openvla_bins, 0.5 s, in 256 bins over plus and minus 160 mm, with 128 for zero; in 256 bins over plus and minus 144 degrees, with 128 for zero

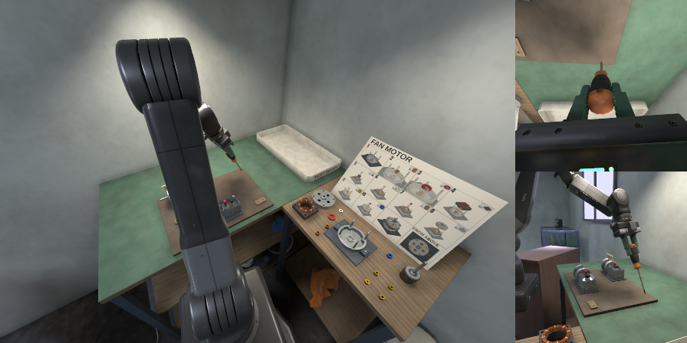R -127 -86 842, 27 47 84, -69 -51 51, 31. Camera 1528, 0 -75 -66

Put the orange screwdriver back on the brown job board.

129 131 136 127 126 124 0
